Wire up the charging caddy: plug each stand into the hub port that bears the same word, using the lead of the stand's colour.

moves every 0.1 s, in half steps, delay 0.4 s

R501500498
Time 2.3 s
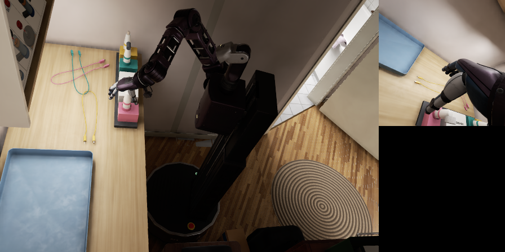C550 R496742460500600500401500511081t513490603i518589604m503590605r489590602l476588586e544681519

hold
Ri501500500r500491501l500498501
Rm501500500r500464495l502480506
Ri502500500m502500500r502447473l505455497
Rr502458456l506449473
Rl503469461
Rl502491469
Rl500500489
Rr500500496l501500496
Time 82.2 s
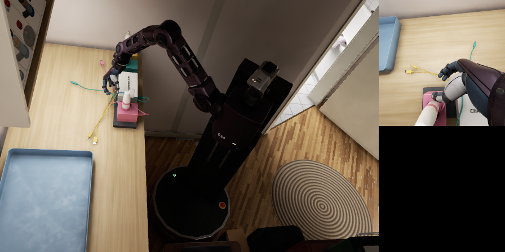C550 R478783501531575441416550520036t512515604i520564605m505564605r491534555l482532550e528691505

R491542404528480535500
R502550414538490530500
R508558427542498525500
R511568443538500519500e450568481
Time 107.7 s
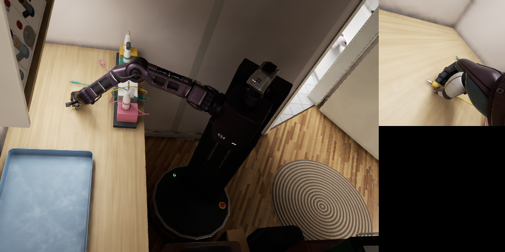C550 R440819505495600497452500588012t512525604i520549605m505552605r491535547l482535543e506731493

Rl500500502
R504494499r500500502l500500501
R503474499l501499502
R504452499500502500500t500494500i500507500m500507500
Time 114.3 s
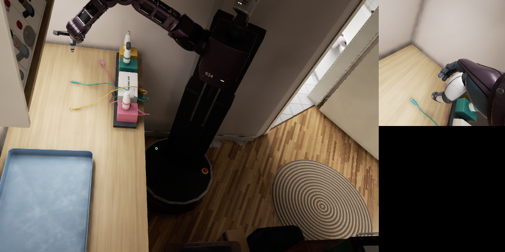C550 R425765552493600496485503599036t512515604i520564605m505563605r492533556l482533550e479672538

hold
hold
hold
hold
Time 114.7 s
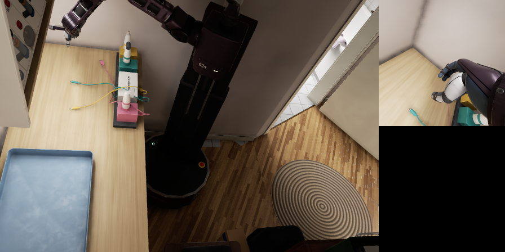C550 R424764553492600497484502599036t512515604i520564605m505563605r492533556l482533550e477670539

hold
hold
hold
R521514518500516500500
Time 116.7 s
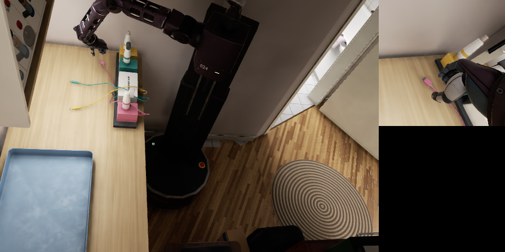C550 R455801584496600504581501558036t512515604i520564605m505563605r492533556l482533550e474704557

R503510499
R503502499
hold
hold
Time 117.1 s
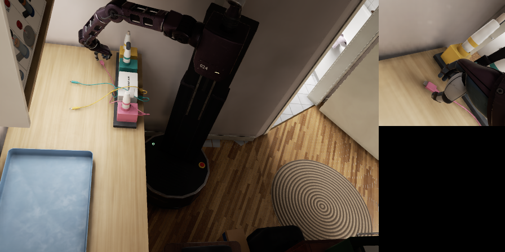C550 R458812588498600505588500547036t512515604i520564605m505563605r492533556l482533550e477715560

R501498498
hold
hold
hold
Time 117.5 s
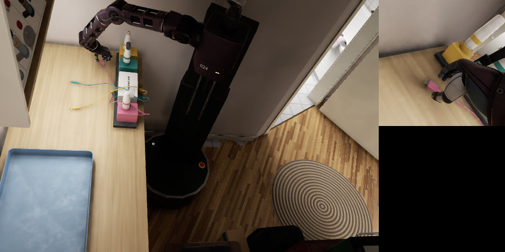C550 R458813588497600505588500547036t512515604i520564605m505563605r492533556l482533550e477716561

hold
R503498497
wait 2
R503510497500498500500t501504500i500496500m500497500
R505524498500494500500t501506500i500498500m500498500r500500499
R505528498500492500500t500503500i500497500m500497500r500501500
R505522498502492501500t500506499i500497500m500497500r500500499
R505512498t500499500i500501500m500501500r500500501
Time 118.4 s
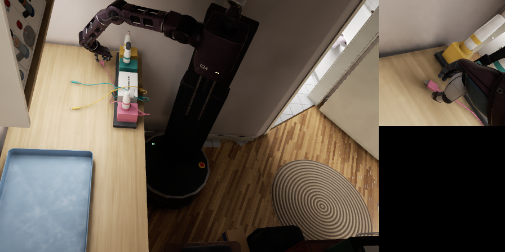C550 R458813588497600505588500548036t512515604i520564605m505563605r492533556l482533550e477717561

Rt501507499i500497500m500497500r500500499
Rt500498500i500501500m500500501r500500501
Rt500503500i500496500m500496500
Ri500496500m500495500
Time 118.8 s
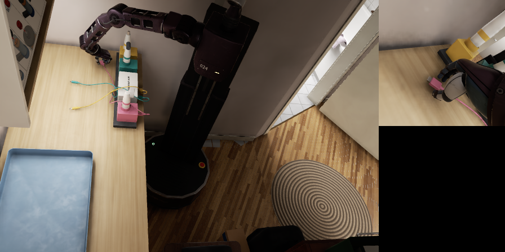C550 R458819588497600506585500552026t513521604i520560605m505560605r492534555l482533550e478721561

Rt500502501
Rt500503500i500496500m500496500r500500499
Rt500503500i500496500m500496500
Rt500504500i500496500m500496500
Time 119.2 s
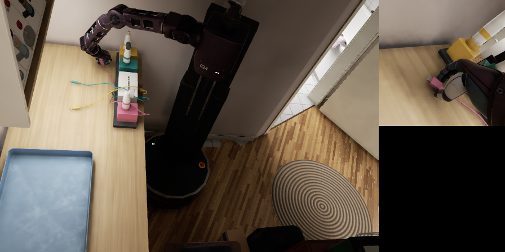C550 R459819588497600506585500552021t513523604i520557605m505556605r492534556l482533550e478721561

Rt500499500i500495500m500501500
Rt500507498i499497499m500498499
Rt501515495i499495498m500494497r500500498l500500498
Rt502522492i498492497m500491496
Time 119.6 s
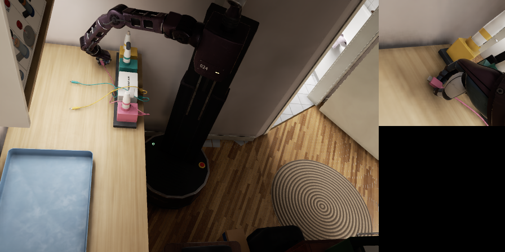C550 R459819588497600506585500552016t513524604i520553605m505553605r492534555l482533550e478721561

Rt502520493i499491497r500500497l501500498
Ri499490496m499490496l501500498
Rr500500498
Rr500500498l500500498
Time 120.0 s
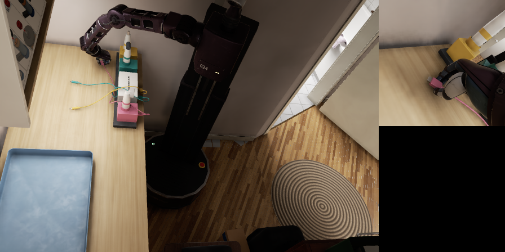C550 R458819588497600506585500552013t513526604i520552605m505552605r492534554l482533549e478721561

Rt502516494i498492497m500492497r500500498l500500498
Rt502513496i498494498m500494498r500500498
Rr500500498l500501498
Rr500501498
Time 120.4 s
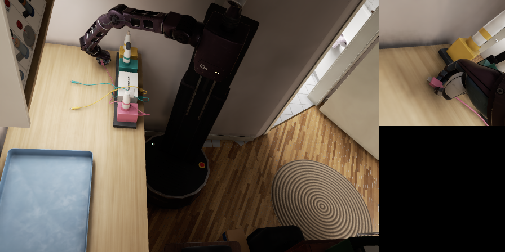C550 R458819588497600506585500552012t513526604i521551605m505552605r492533552l483533546e478721561

hold
R501494498
R501474490499496502500
R499452478499490504500r499501499l500501499
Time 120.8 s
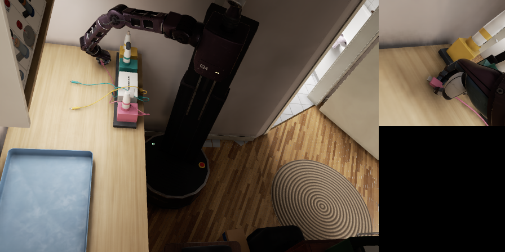C550 R458819588497600506585500552013t513526604i520552605m505552605r492533549l482533544e478721561

R500448456498476506500t501515495i499493498m500493497
R501458435495464509500t501517495i499492498m500492497
R505472425492458512500t502519493i499491497m500491496r500501499l500501500
R511484425487456514500i499490497
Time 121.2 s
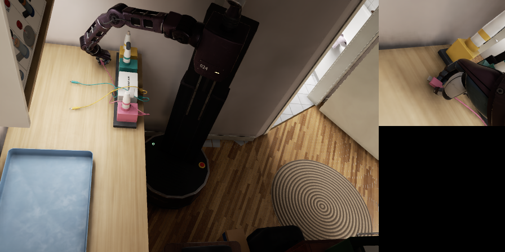C550 R458815586496600505584501554013t513526604i520552605m505552605r492534548l482534544e476714560

R517492426482458515500m500490496
R521494427478460514500r500501500
R522498436479466512500
R521498446480472508500
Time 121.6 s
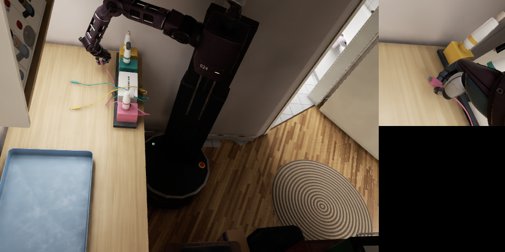C550 R459808571486599496563512577012t513527604i520552605m505552605r491536547l482535543e473699555

R515498469488484504500
R506500487
Rt501515495i498492497m499491496
Rt501512496i498493498m499493497
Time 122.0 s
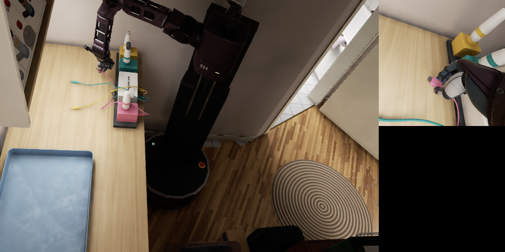C550 R463807557481595477540529587012t513527604i521552605m506552605r491536547l482535543e473693552

hold
R503498499
R503494499
R503482499e499486497
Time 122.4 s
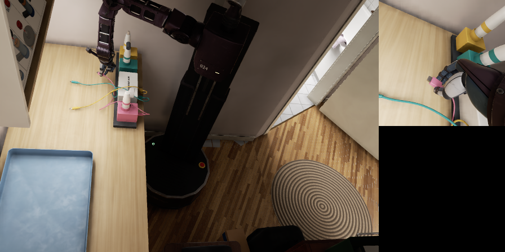C550 R463807555481595475538531587013t513527604i520552605m505552605r491536547l482535543e473693552

R503468499e500470500
R503454499e501458498
R503452499e499456496
R503454499e500458500
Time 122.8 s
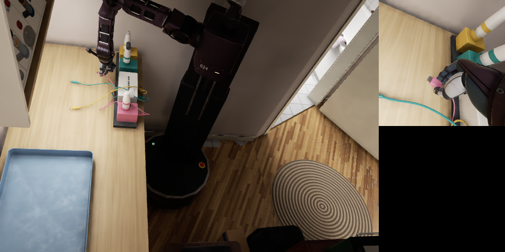C550 R463805555481595475538531587013t513526604i520552605m505552605r491536547l482535543e473691551

R503458499e499460502
R503458499e500460500
R503460499e500462500
R503462499e499466502
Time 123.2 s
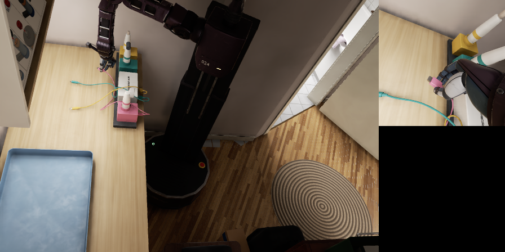C550 R463797555481595475538531587013t513526604i520552605m505552605r491536547l482535543e473681551

R503470499e500472506
R503482499e500486506
hold
hold
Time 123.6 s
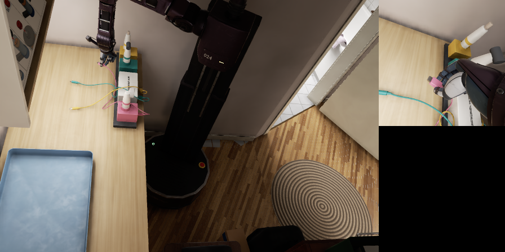C550 R463788555481595475538531587013t513526604i520552605m505552605r491536547l482535543e473673551

hold
hold
hold
R525494488484494499500
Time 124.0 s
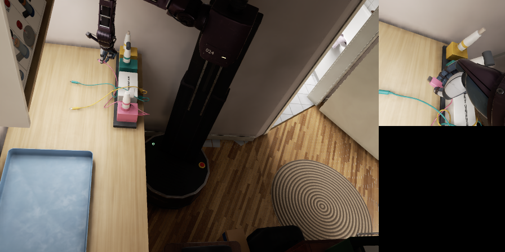C550 R463785555481595475538531587013t513526604i520552605m505552605r491536547l482535543e473671551

R550490477468488495500
R571488472462488493500t501514496i499492497m500492497
R582490471463494491500t501516495i499491497
R590494478472500490500t501518494i499490497m500491496
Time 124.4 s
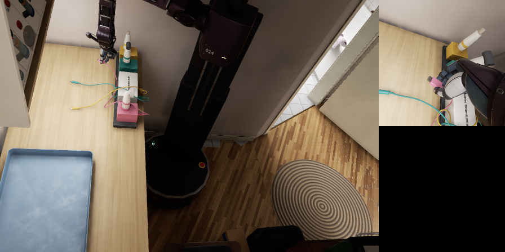C550 R465785554482594470536535587013t513526604i520552605m505552605r491536547l482535543e473670551

R591500487482506492500t502519493i498490497m500491496
R590506495496512494500
R592510502508518494500t502516494i498492497
R588516507522518493500t501513496i499493497m500493497
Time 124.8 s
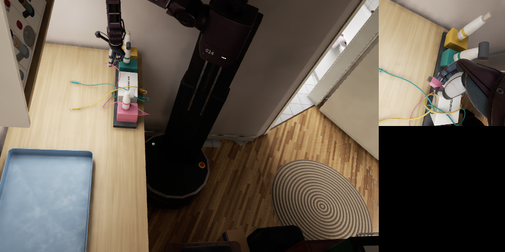C550 R481782548489584447535553577013t513526604i520551605m505552605r491536547l482535543e475667557

R588522509528512493500
R583528512536502493500
R576532512542492495500t502514496
R566536510544480496500t502517494i499492497m499492496
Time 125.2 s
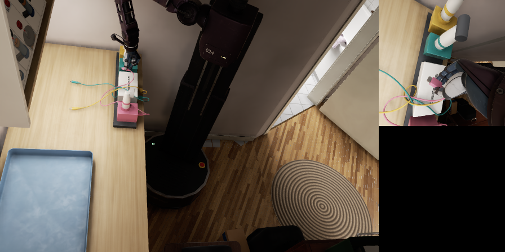C550 R498784549487585449544551574013t513526604i520552605m505552605r491536547l482535543e477674563

R555538506541472497500t502519493m499491496
R543540504535466502500t502520493i498491497
R531542502528460505500t502519493m500491496
R516546501521456507500
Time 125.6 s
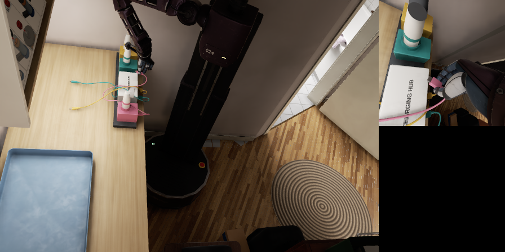C550 R516792553491597478543524587013t513526604i520551605m505552605r491536547l482535543e475692556

R504548501515456505500
R494542500509462503500
R490534499506472500500
R492520499504484499500t502516494i499491497m500492496
